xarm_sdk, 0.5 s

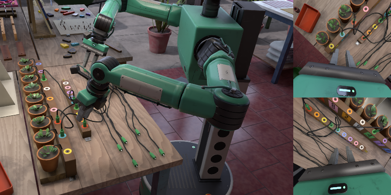R 590 49 180, 33 23 -91, 88 -42 21, 26. L 571 454 197, 37 -12 -92, -58 -81 -13, 23. Camera 465 1272 803, -11 -84 -54, -99 8 8
right.set_servo_cartesian([589.8, 48.5, 180.0, 166.9, -20.4, 69.0])
right.set_gripper_position(198)
left.set_servo_cartesian([570.6, 453.9, 196.6, -171.9, -21.4, -38.7])
left.set_gripper_position(180)

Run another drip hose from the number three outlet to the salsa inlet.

right.set_servo_cartesian([600.3, -33.7, 178.9, 164.6, -1.7, 80.5])
left.set_servo_cartesian([529.3, 442.9, 197.8, -170.8, -2.6, -45.5])
